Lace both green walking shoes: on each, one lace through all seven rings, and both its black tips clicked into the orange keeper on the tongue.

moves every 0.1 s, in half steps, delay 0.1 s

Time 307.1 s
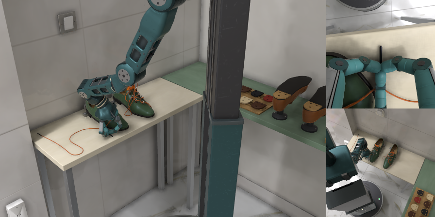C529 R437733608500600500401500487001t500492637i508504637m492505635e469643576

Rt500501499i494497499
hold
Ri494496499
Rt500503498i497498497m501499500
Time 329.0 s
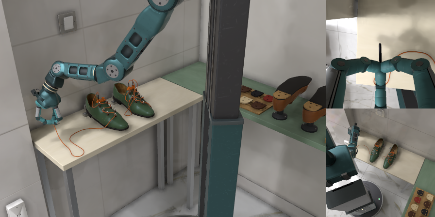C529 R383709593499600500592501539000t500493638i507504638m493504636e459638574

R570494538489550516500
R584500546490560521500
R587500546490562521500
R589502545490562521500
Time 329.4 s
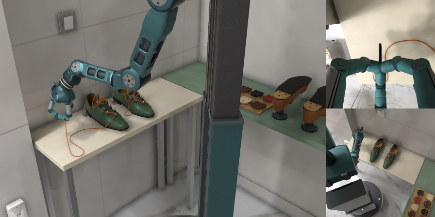C529 R395707600488599496599513508000t500493638i507504638m493504636e477647571

R586502544488562522500
R586502544488562522500
R586502544486562523500
R586504544485562521500
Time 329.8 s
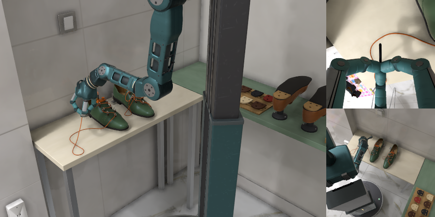C529 R412707609470595496589527464000t500493638i507504638m493504636e495652562

R587506542484560523500
R584510541480558525500
R575516539479554523500
R554520532484542515500
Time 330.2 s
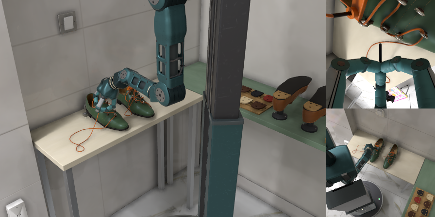C529 R430708618453588501560532427000t500493638i507504638m493504636e506652552

R531522523489526509500
R513516513495512503500
R504506507498504501500
hold
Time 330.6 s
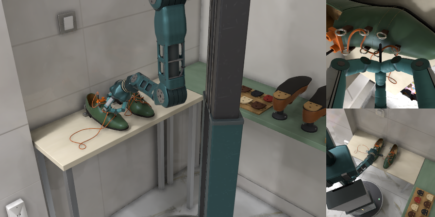C529 R437712623446584504540530413000t500493638i507504638m493504636e506652549

hold
R503504505499498498500
R505506511496496498500
R508508519496496498500
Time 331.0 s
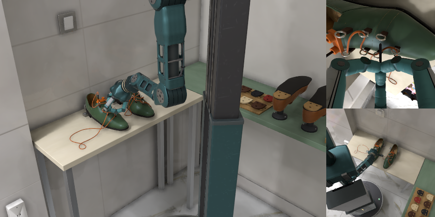C529 R438712623446584503540529413000t500493638i507504638m493504636e506652550

R508510523
R511510524
R510508522
R507506515
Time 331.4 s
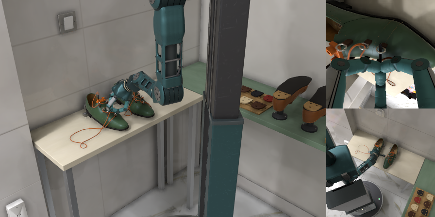C529 R439714628447585501542527414000t500493638i507504638m493504636e504652554

hold
hold
hold
Rt500508494i490494492m508496494
R499500498t500503495i495497494m504498496
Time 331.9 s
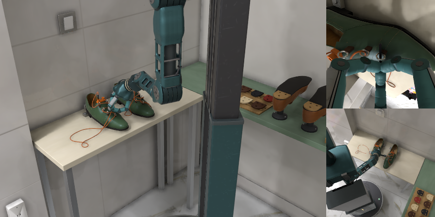C529 R440715630447585501542527414000t500493638i507504638m493504636e503652555

Rt500497498i502501498m497501499
R501498497t500493499i506503499m494503500
R506488498t500493500i506504500
R512478497
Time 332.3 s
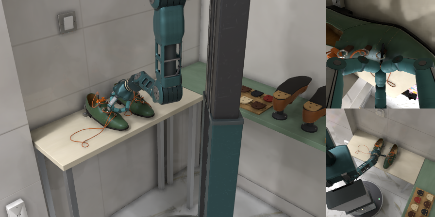C529 R440714629447585501542527414007t500488636i510506636m490506635e503652555

R516472499m498501501
R515474497
R511484498
hold
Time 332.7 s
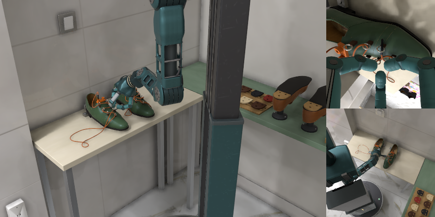C529 R443709629447585501542527414014t500485636i513508636m487507636e504652553

hold
hold
R501496502512486492500t500499500m499501500
R501494502525468486500
R502494503536450482500
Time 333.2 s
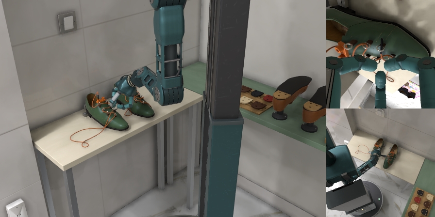C529 R444709629449586501545529416014t500485636i513508636m487507637e504652552

R500500504542436480500
R502502506547424481500
R502504506551416484500
R501504509552408485500
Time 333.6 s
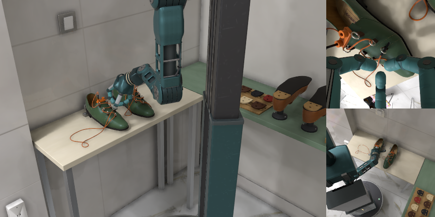C529 R444709629459591507579539453015t500484636i513508636m486508637e503652555

R501506509552402488500
R502504511553398490500
R504504509552398492500
R503504508552398492500
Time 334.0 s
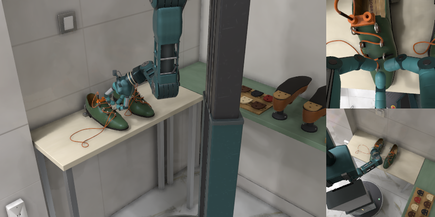C529 R444710631459590514589536527015t500484636i513508636m486508637e500652565

R504506507553398494500
R504506507556398495500
R504506507557400496500
R504504509557402496500
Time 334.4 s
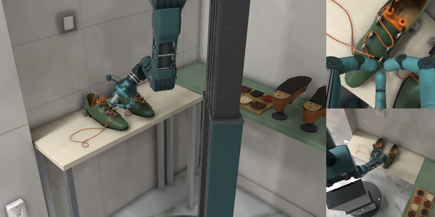C529 R445711633452586517547509588015t500484636i513508636m486508637e497650576

R504504509560404497500
R504504509563404498500
R503506508565406498500
R503506508567406500500
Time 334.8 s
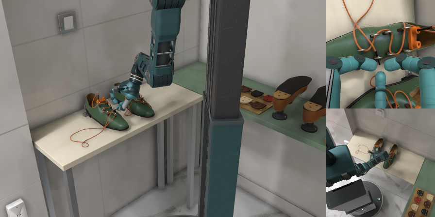C529 R446712635442580516481468593015t500484636i513508636m486508637e495648580

R504506507569408500500
R505506508571410499500
R505508508572410501500
R505508508574412500500
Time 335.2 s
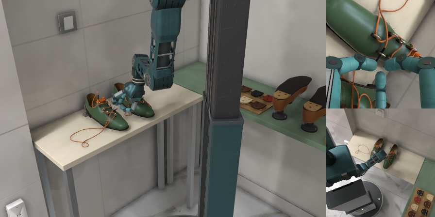C529 R446713637432573511436434539015t500484636i513508636m486508637e496650576

R505508508574412500500
R503510508573414498500
R502512506570416498500
R497514502561426494500
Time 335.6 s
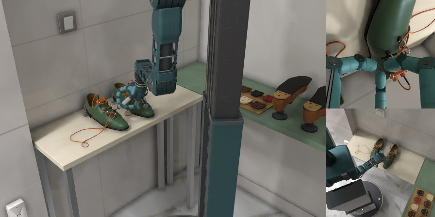C529 R447714639427569503436434461015t500484636i513508636m486508637e498651569

R490514499548440493500
R481514493527464494500
R481514489
R486508490
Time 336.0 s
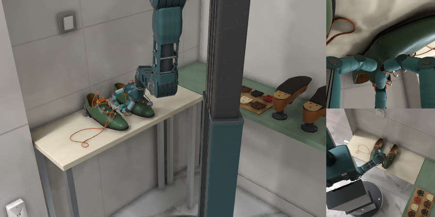C529 R445717638431572496460457419015t500484636i513508636m486508637e499652566

Rt500503500i498499500m503499500
R499500498501500502500t500505500i496498500m504497500
R500500500i496498500
Rt500504500i496498500m505497500
